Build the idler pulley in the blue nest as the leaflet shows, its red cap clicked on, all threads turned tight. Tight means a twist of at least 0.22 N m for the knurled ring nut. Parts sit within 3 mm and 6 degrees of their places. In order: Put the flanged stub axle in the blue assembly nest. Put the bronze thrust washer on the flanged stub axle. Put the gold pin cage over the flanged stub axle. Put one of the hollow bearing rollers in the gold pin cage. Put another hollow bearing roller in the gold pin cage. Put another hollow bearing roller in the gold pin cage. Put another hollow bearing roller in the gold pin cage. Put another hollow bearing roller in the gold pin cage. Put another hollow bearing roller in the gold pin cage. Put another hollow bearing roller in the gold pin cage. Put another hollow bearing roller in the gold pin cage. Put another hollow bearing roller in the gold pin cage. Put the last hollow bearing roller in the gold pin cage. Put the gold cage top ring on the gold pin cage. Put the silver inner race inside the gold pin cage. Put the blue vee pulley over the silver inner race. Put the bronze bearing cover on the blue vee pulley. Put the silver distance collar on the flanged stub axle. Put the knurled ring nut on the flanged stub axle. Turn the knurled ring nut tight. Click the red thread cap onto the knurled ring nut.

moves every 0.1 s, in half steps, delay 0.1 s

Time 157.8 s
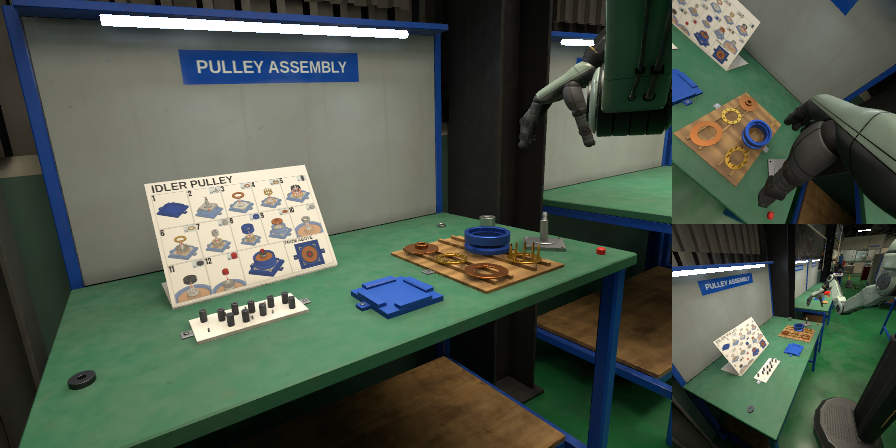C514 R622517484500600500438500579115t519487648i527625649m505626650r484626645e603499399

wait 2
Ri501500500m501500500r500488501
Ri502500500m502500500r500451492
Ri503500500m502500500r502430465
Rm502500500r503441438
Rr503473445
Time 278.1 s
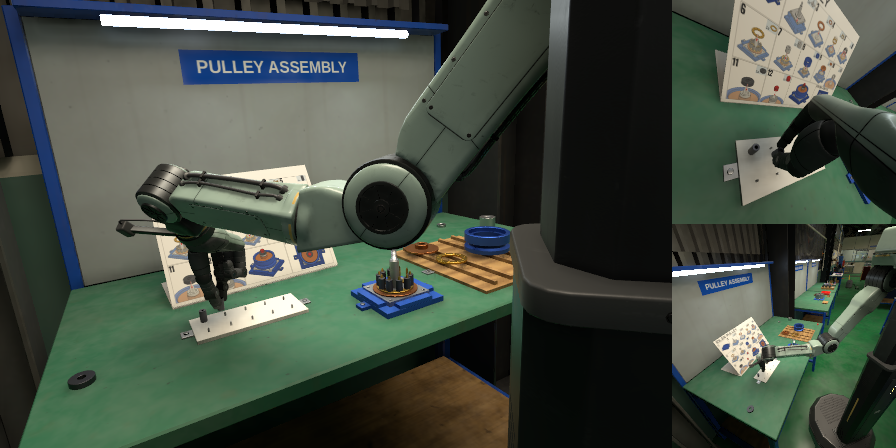C514 R438575435501600504519496598001t519540648i522568651m508552582r487549573e515523369

R564442514500490500500m500500496r500501497
R577448516499488498500
R586452518499486498500m500501497r500501497
R592456519502482499500
R598458519502480499500
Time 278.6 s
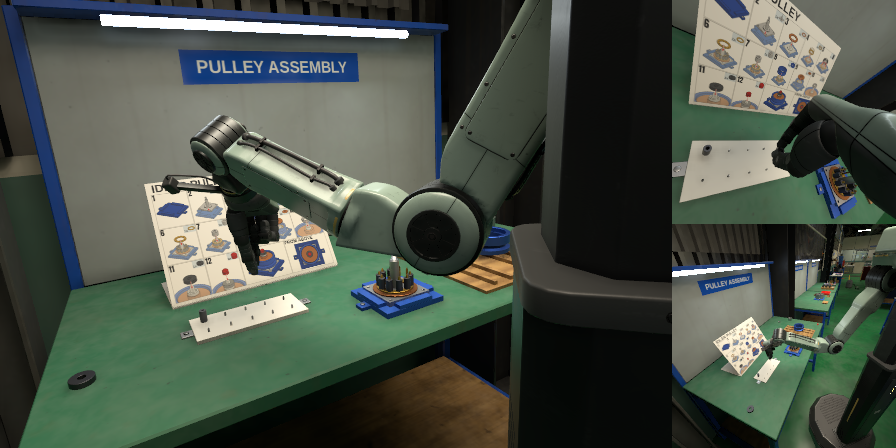C514 R458560439500600504508496600001t519540648i522568651m508553577r487550568e530532368

R599462521499480498500m500501499r500501499
R599466521499478498500
R600470522500478500500
R602474521502478499500
R602478521500478497500
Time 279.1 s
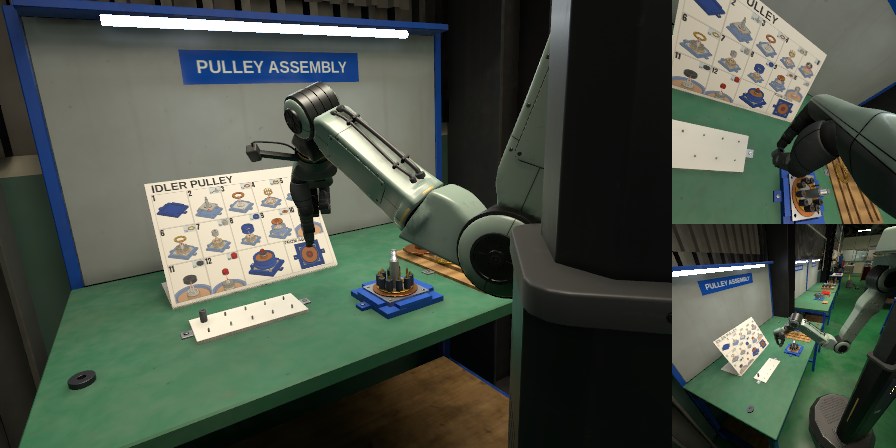C514 R485550445499600504487495599002t519540648i522568651m508554576r487551567e548539366

R605484521499478498500
R606490523500478500500
R603502523500480500500
R602514521502482499500
R596532521502484499500
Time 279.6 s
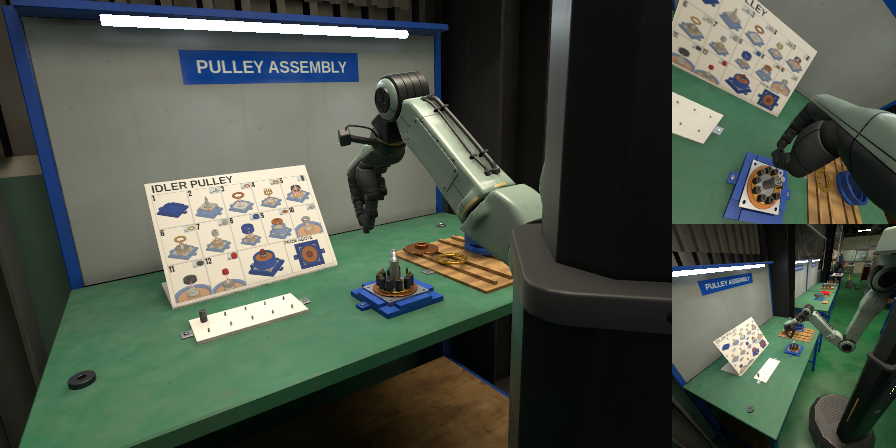C514 R514548452498600504467495594002t519540648i522568651m508554576r487551567e563542362

R584550518499486498500
R561568514499488498500
R538576507502492499500
R518564503t503511497
R506542500
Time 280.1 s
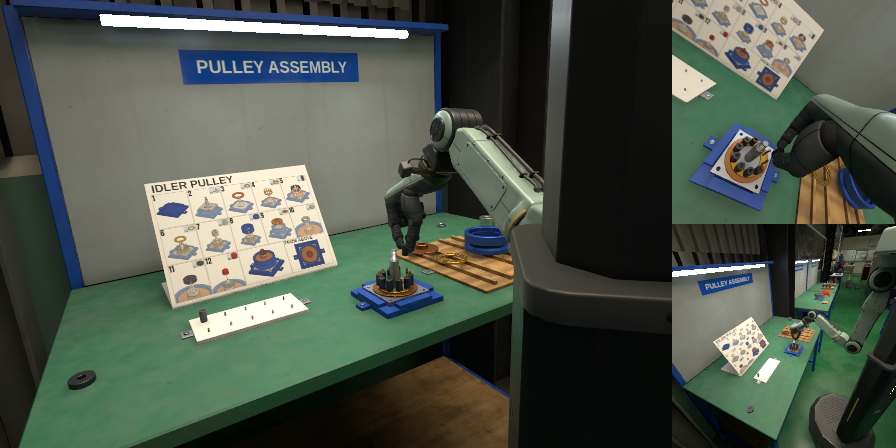C514 R532564456498600504456496590002t519540648i522568651m508554576r487551567e571543353

R499520498
hold
hold
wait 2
R501506502
R500512503
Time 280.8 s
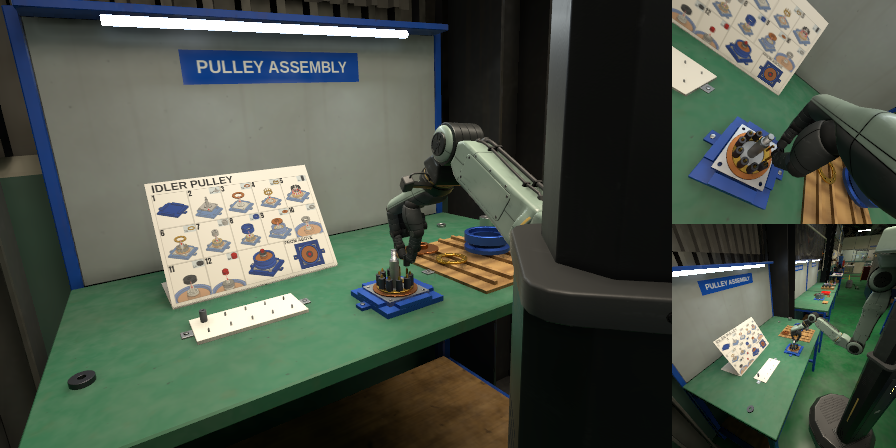C514 R532568456498600504457495590002t520540649i522568651m508554576r487551567e571544351

R500516503
R500514500
R500508500
hold
R500500500
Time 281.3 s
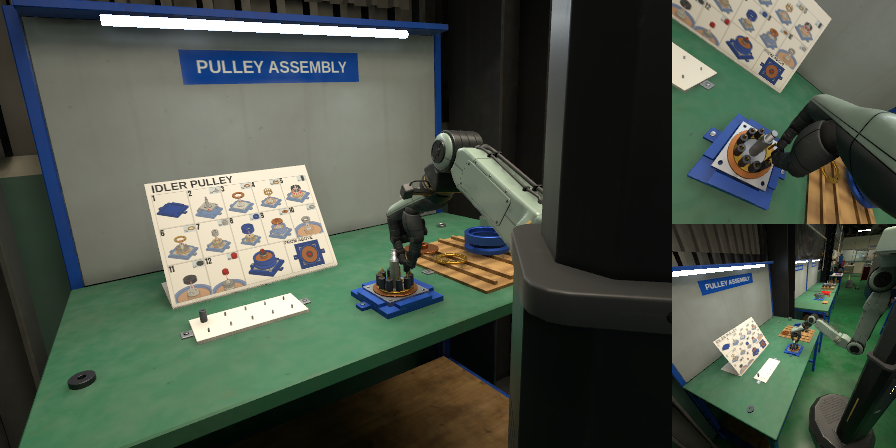C514 R532572456498600504457495590002t520540649i522568651m508554576r487551567e572544350

hold
Rt501508498i501492497
Rt500503499i500497499
Rt500499500i500501500
hold
Rt500499500i500501500
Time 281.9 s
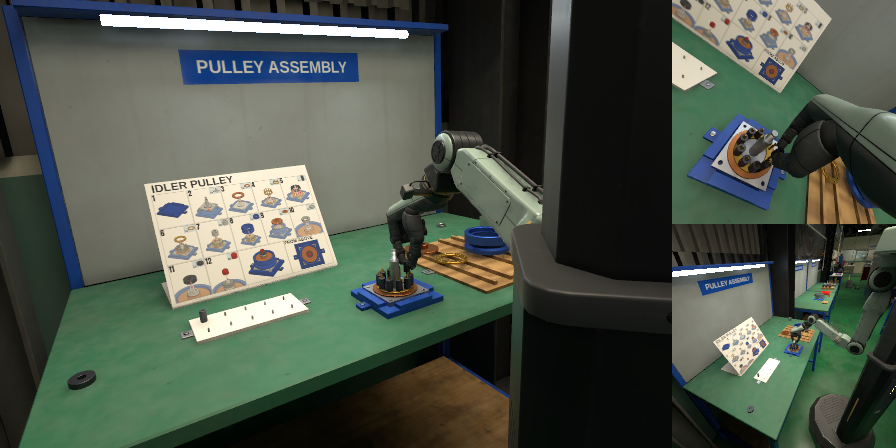C514 R532572456498600504457495590004t520539649i522569651m508554576r487551567e572544350

Ri500501500
Rt501497500i500503500
Rt500494500i499508500m500498503r500499504
Ri499508499m500499504r500498506
Rt499498500m500499509r500499506
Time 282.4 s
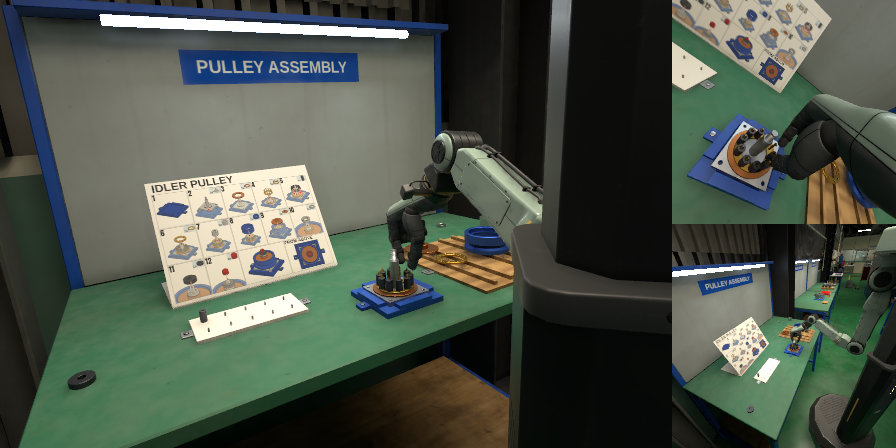C514 R532572456498600504457495590011t520534649i521575651m508553577r487551569e572544350

Rm500501506r500499507
Rt499502500m500500503r500499506
R500496500m500500503r500499505
R499476498t500501500m500500503
R490454498i499499500
